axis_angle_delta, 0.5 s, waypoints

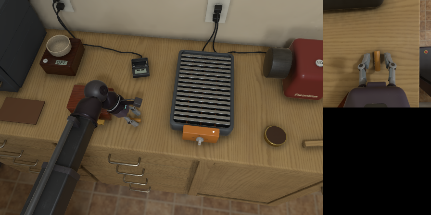R 238 733 22, 54 0 -84, 0 -100 0, 33. Camera 407 356 852, -9 46 -88, 99 14 -3

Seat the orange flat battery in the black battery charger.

position: -0.3 0.0 -0.5; rotation: -0.02 1.00 0.01 3.2
